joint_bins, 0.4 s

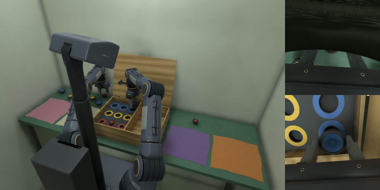R joints -30 56 8 56 -23 81 -49, 538 69 115, 0 0 -100, 100 0 0, 53. L joints 11 63 -8 27 -11 81 -13, 678 378 43, 9 0 -100, 0 -100 0, 58. Torso joints 392. Base. Camera -417 -340 846, 79 28 -54, 34 -94 0

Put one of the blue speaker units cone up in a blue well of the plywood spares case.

129 129 128 131 128 124 128 109 129 129 128 133 128 121 129 134 128 128 128 128
